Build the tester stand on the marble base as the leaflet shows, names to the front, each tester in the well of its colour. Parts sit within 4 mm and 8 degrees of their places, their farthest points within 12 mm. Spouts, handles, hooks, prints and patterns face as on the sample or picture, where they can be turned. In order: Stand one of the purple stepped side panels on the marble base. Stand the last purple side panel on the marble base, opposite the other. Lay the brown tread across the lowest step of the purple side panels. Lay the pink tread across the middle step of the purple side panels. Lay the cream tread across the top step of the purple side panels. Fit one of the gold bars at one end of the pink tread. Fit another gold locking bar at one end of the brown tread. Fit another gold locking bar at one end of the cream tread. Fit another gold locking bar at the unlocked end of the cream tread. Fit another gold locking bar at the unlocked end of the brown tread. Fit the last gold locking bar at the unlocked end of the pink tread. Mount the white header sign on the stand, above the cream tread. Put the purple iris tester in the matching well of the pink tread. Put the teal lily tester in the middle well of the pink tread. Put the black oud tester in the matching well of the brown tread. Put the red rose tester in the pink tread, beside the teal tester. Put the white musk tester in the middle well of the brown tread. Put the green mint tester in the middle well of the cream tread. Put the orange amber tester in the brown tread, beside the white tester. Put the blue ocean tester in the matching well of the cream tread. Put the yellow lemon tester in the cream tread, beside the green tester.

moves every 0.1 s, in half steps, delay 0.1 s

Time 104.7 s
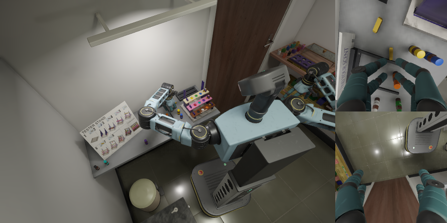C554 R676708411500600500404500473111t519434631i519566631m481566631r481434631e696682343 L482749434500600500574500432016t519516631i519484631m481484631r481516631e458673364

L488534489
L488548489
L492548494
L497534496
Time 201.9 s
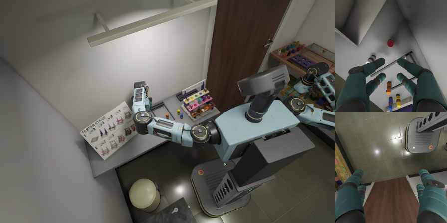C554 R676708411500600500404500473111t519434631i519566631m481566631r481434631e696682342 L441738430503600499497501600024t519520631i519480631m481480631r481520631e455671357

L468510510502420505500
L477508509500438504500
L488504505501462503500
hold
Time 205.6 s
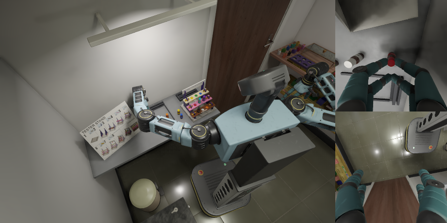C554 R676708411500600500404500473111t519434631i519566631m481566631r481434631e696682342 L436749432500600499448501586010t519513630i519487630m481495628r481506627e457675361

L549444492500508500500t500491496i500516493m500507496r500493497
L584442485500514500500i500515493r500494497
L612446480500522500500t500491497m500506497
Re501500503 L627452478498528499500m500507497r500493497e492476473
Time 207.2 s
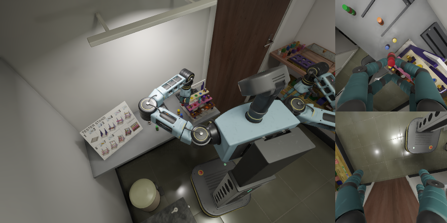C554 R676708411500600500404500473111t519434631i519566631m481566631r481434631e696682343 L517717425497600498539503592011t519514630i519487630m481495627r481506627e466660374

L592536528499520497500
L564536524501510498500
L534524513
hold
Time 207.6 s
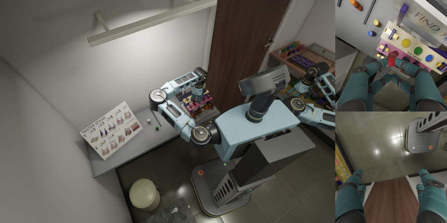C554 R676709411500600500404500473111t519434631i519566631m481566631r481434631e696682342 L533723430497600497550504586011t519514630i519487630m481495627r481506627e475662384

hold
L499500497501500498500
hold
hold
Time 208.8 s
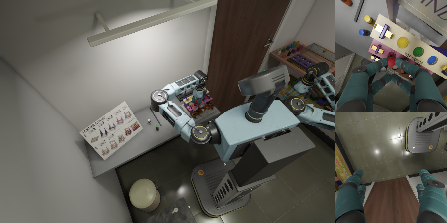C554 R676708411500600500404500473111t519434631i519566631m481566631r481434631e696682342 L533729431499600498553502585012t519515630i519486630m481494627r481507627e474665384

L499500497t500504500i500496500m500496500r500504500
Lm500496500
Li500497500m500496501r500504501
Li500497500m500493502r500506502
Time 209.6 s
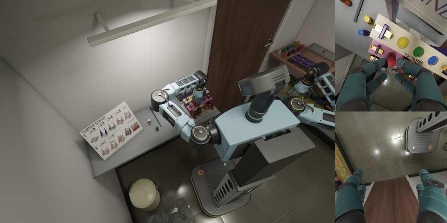C554 R676708411500600500404500473111t519434631i519566631m481566631r481434631e696682342 L533729431499600498553502585023t519519631i519481631m481482630r481518631e474665384

Lm500498501
hold
Lr500501500
hold
hold
hold
L497500496
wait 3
L496478498
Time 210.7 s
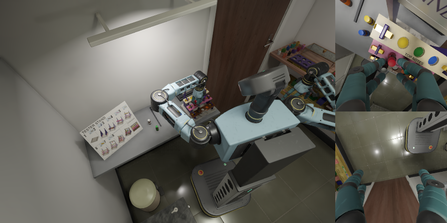C554 R676708411500600500404500473111t519434631i519566631m481566631r481434631e696682342 L533729431499600498553502585024t519520631i519481631m481480631r481520631e474665384

L493460496
L469454486501498498500
L441464474501496498500e460482456
L408484461500492500500e438490429
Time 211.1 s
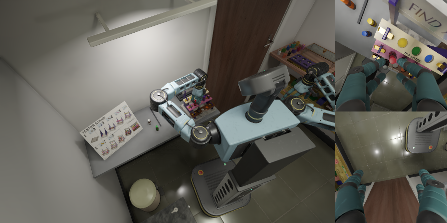C554 R676709411499600500404499473111t519434631i519566631m481566631r481434631e696682342 L531724430499600498553502585024t519520631i519481631m481480631r481520631e472663382

L384500455500488500500
L369514452500484500500
L366522455500482500500
L364530458499476502500
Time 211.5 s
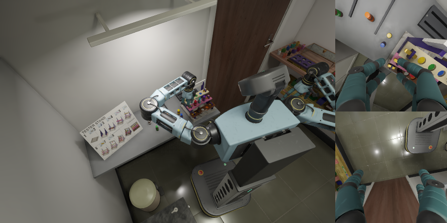C554 R676708411499600500404499473111t519434631i519566631m481566631r481434631e696682343 L509723422500600499545501589024t519520631i519481631m481480631r481520631e458664363

L365534465499472502500
L363538473499466502500
L362538480499462502500
L362542484502458501500
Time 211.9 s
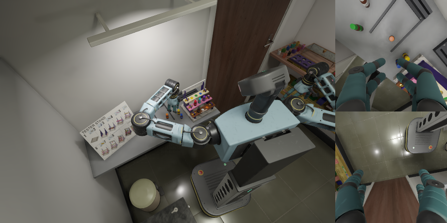C554 R676708411499600500404500473111t519434631i519566631m481566631r481434631e696682343 L485729417501600499529501596024t519520631i519481631m481480631r481520631e452668347

L362542487502456501500e494508452
L368542485501458503500
L376538483501462503500
L399532481501472503500
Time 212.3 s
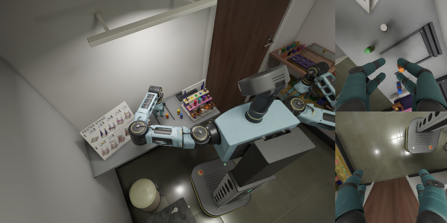C554 R676708411500600500404500473111t519434631i519566631m481566631r481434631e696682342 L461737414501600499503501600024t519520631i519481631m481480631r481520631e451670339

L427522484501480503500
L460512490
L482504495
hold
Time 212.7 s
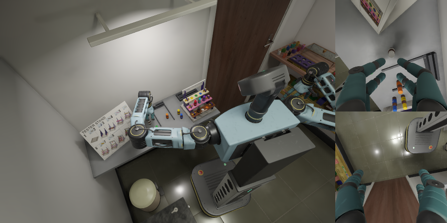C554 R675708410500600500404500473111t519434631i519566631m481566631r481434631e696682342 L449741412501600500491500600024t519520631i519481631m481480631r481520631e451671337

hold
hold
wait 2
L503498499
L504498500
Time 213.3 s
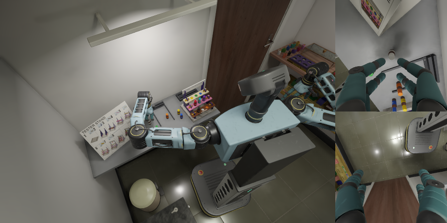C554 R676708411500600500404500473111t519434631i519566631m481566631r481434631e696682342 L448741412500600500491500600024t519520631i519481631m481480631r481520631e451671337

hold
hold
hold
L499520497
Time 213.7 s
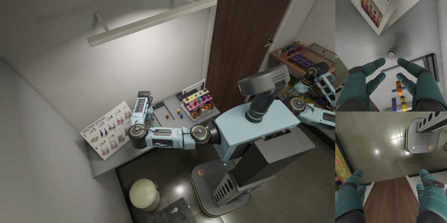C554 R676708411500600500404500473111t519434631i519566631m481566631r481434631e696682342 L449740412500600500491500600024t519520631i519481631m481480631r481520631e451671337

L499538497
L501548498
L500544500
L501530498
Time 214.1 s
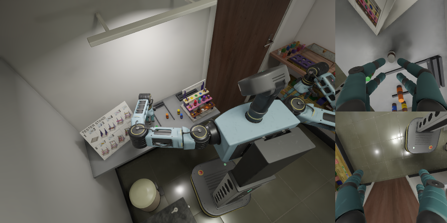C554 R676708411500600500404500473111t519434631i519566631m481566631r481434631e696682342 L449748412500600500491500600024t519520631i519481631m481480631r481520631e451672339

hold
hold
Lt500495500i500504501m500505500r500495500
hold
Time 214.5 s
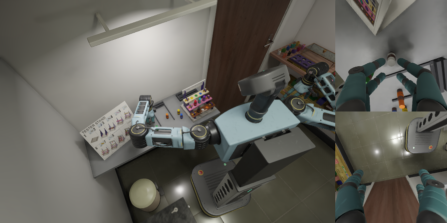C554 R676708411500600500404500473111t519434631i519566631m481566631r481434631e696682342 L449750412500600500491500600022t519519631i519481631m481481631r481519631e451673339

Lt500495500i500504500m500505500r500495500
Lt500496499i500506498m500507498r500494498
Lt500488495i500519492m500519492r500482492
Lt500484493i500524488m500524488r500477489
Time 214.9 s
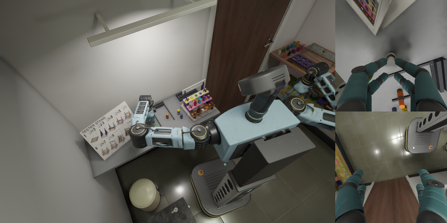C554 R676708411500600500404500473111t519434631i519566631m481566631r481434631e696682342 L449750412500600500491500600012t519514630i519486630m481491629r481510629e451673339

Lt500486494i500521490m500517491r500483492
Lt500487495i500519491m500511494r500488495
Lt500489496i500517493m500509496r500491496
Lt500490496i500516493m500508496r500492496
Lt500491497i500514494m500506497r500494497
Lt500493497i500512495m500504498r500496498
L501494498t500494498i500510496m500503499r500497499
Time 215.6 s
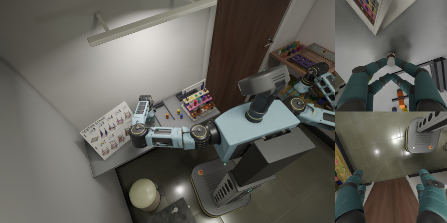C554 R676708411500600500404500473111t519434631i519566631m481566631r481434631e696682342 L449750412500600500491500600011t519513630i519486630m481494628r481506628e451673339

L507476499500502500500m500502499r500498499
L520456501500506500500t500494498i500509497
L554438505500518500500r500498499
L587428510500530500500m500502499
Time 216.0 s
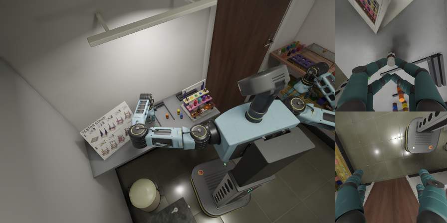C554 R675708411500600500404500473111t519434631i519566631m481566631r481434631e696682342 L452743413500600500496500600012t519514630i519486631m481494628r481507628e451672338

L613426512500540500500t500495498
Re501500498 L629428513501546498500i500509497r500499500e504478531
Re501506503 L636434512499552497500e505474546
L638438513498556499500
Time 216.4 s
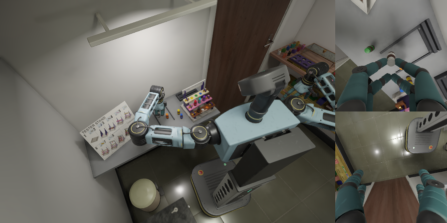C554 R676708410500600500404500473111t519434631i519566631m481566631r481434631e696682342 L474731415500600501523500597012t519514630i519486631m481493628r481507628e451668343

L640444512498558499500
L642448513498562499500
L645450512499566497500
L645454512499572497500e541472594
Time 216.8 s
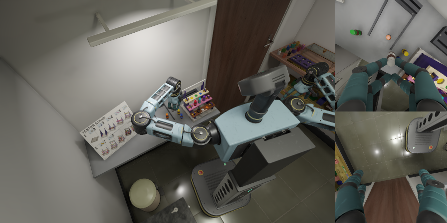C554 R676708411500600500404500474111t519434631i519566631m481566631r481434631e696682343 L499721418499600500557501582012t519514630i519486631m481493628r481507629e455664356

L647460512499578497500e551468597
L648470510498586499500
L646490511498594499500
L639514510499596497500
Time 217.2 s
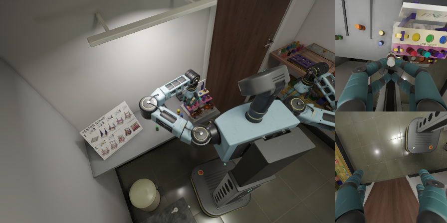C554 R676708411500600500404500473111t519434631i519566631m481566631r481434631e696682343 L525715420498600499590502543012t519514630i519486631m481493628r481507629e466659374

L614548510499584497500
L586574509501564498500
L550582508501540498500
L525572504502520496500
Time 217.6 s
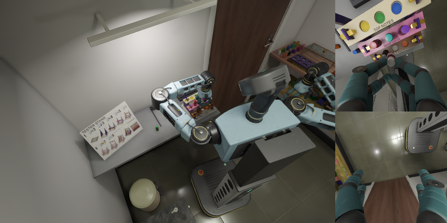C554 R676709411500600500404500473111t519434631i519566631m481566631r481434631e696682343 L542726422498600499600502501012t519514630i519486631m481493628r481507629e477664386

L508544502
L503520499
hold
hold
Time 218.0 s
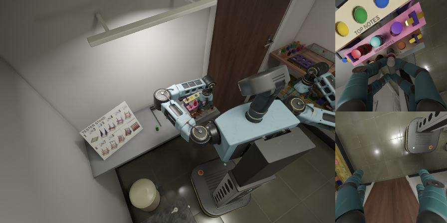C554 R676708411500600500404500473111t519434631i519566631m481566631r481434631e696682343 L544732423499600499600501498012t519514630i519486631m481493628r481507629e478667387

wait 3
L496500498
L495500497
hold
hold
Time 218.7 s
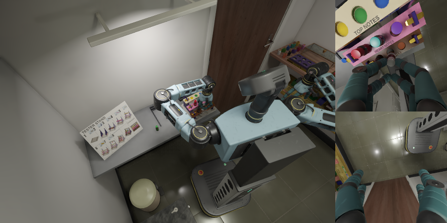C554 R676709411500600500404500473111t519434631i519566631m481566631r481434631e696682343 L543732423499600499600501498012t519514630i519486631m481493628r481507629e477667387

hold
L497512501501500503500
L496524503503500504500
L496530503
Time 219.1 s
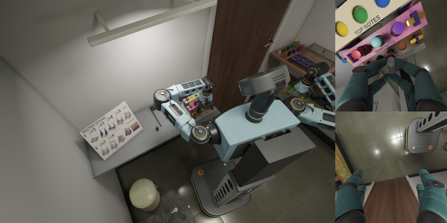C554 R676708411500600500404500473111t519434631i519566631m481566631r481434631e696682343 L543734423498600500600502498012t519514630i519486631m481493628r481507629e478668387

L498526499t500496499i500507497
Lt500499500i500502499m500501500r500499500
L499506497t500501500i500499500m500499500r500501500
Lt500503500i500497500m500497500r500503500
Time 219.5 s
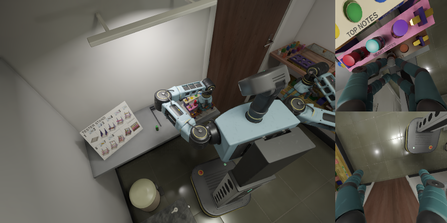C554 R676708411500600500404500473111t519434631i519566631m481566631r481434631e696682343 L543738424498600500600502498014t519515631i519485631m481493628r481508629e478669388

Lt500505500i500495500m500495500r500505500
Li500496500
Lt500502500m500493501r500507501
Lt500501500m500493502r500507502
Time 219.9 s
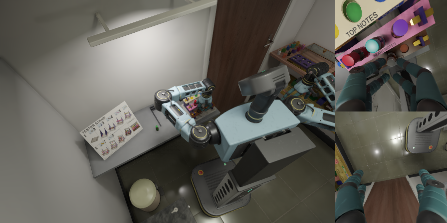C554 R676709411500600500404500473111t519434631i519566631m481566631r481434631e696682343 L543738424498600500600502498022t519519631i519481631m481488629r481513629e478669388

Lm500493502r500506502
Lr500504501
Lm500497501r500503501
hold
hold
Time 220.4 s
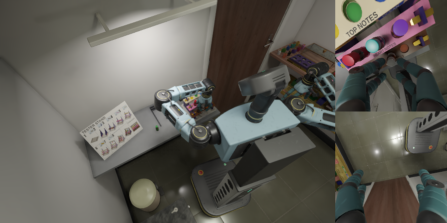C554 R676708411500600500404500473111t519434631i519566631m481566631r481434631e696682343 L543738424498600500600502498023t519520631i519480631m481481631r481520631e478669388

L497478496m500499500
L489458494500498500500
L461454484500494500500
L426464473500486500500e445476449
L390482460500472500500
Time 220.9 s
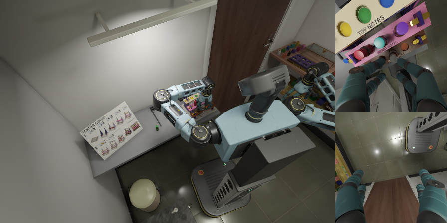C554 R676709411499600500404499473111t519434631i519566631m481566631r481434631e696682343 L539731422498600500600502500023t519520631i519480631m481480631r481520631e473666383

L367496453500456500500
L356508447498436499500
L352516446498420499500
L352522446498408499500
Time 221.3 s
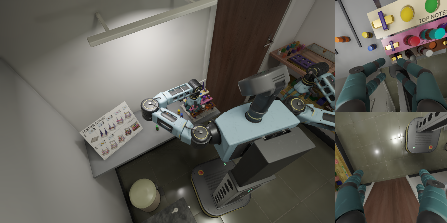C554 R676708411499600500404499473111t519434631i519566631m481566631r481434631e696682343 L516731414499600500595501530023t519520631i519480631m481480631r481520631e457667362

L354524446500404500500
L354526446500408500500
L354528446500416500500
L356528447499432502500
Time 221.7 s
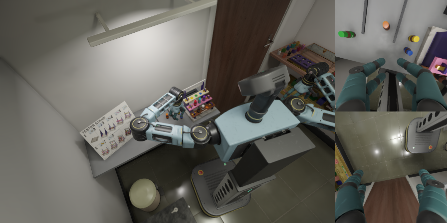C554 R676708411499600500404499473111t519434631i519566631m481566631r481434631e696682343 L490735405501600500564500577023t519520631i519480631m481480631r481520631e451670337

L363528451501450503500
L388522460501470503500
L416516470499484502500
L451510481
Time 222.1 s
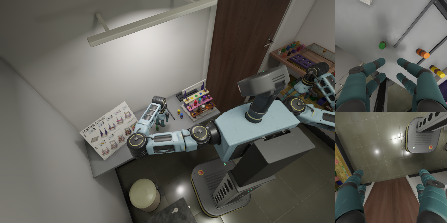C554 R676708410500600500404500473111t519434631i519566631m481566631r481434631e696682343 L467740397501600501539499592023t519520631i519480631m481480631r481520631e451672323

hold
hold
hold
hold
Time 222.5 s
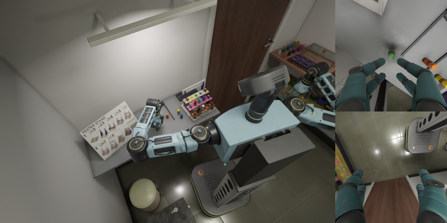C554 R676708410500600500404500473111t519434631i519566631m481566631r481434631e696682343 L463741396500600500538500593023t519520631i519480631m481480631r481520631e451672322

hold
hold
L503500499
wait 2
L500498500
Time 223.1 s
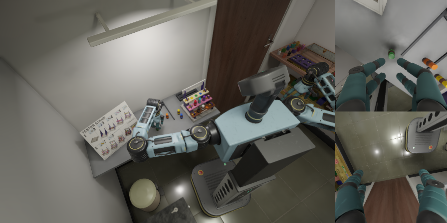C554 R676708410500600500404500473111t519434631i519566631m481566631r481434631e696682343 L463741396500600500538500593023t519520631i519480631m481480631r481520631e451672322

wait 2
L501518498
L501538498502498501500
L501548498
L501544498
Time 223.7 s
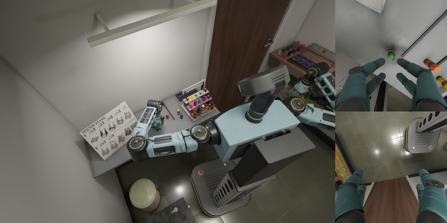C554 R676708410500600500404500473111t519434631i519566631m481566631r481434631e696682343 L463746396500600500537500593023t519520631i519480631m481480631r481520631e451672323

L501528498
hold
hold
L501500498t500496500i500505500m500504500r500495500
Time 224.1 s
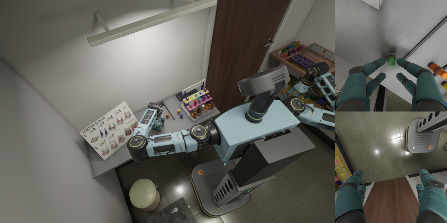C554 R676708410500600500404500473111t519434631i519566631m481566631r481434631e696682343 L463749396500600500537500593023t519520631i519480631m481480631r481520631e451673323

hold
Lt500496500i500505500m500504500r500495500
Li500504499m500504499r500495499
Lt500488495i500518492m500518492r500481491
Lt500480490i500530483m500530484r500470483
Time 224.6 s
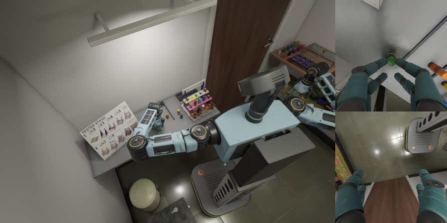C554 R676708410500600500404500473111t519434631i519566631m481566631r481434631e696682343 L463750396500600500537500593014t519515631i519485631m481486630r481513631e451673323

Lt500479489i500531481m500528483r500472482
Lt500482491i500528484m500520488r500481488
Lt500484493i500526486m500517490r500483490
Li500525487m500516492r500484491
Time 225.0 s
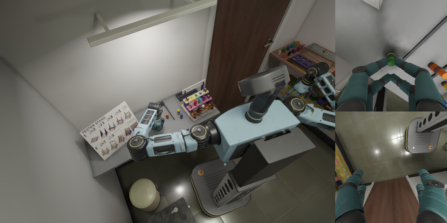C554 R676708410500600500404500473111t519434631i519566631m481566631r481434631e696682343 L463750396500600500537500593010t519513629i519487630m481494627r481505627e451673323

Lt500485494m500515492
Li500524488r500485492
L500496500t500486495i500522489m500514493r500486493
L505478503500502500500t500487495i500521490m500513494r500487494
L515454510500504500500t500488495i500520491m500511494r500488494
